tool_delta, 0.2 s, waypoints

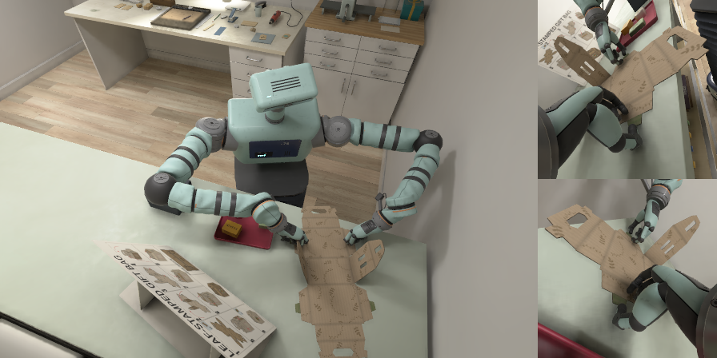R 99 873 471, 4 100 -1, 95 -4 -31, 12, tips 14 21 91, 14 56 91, 6 37 62. L 303 872 478, -4 100 -1, 93 4 37, 12, tips 14 -22 91, 15 -56 91, 5 -37 63. Base. Camera 872, 2 76 65, 100 -2 0

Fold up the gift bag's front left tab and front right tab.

R501502496496500500497t501502499i500500501m500500500 L501497496504500500499t500499499i500500500m500499500 B500500500
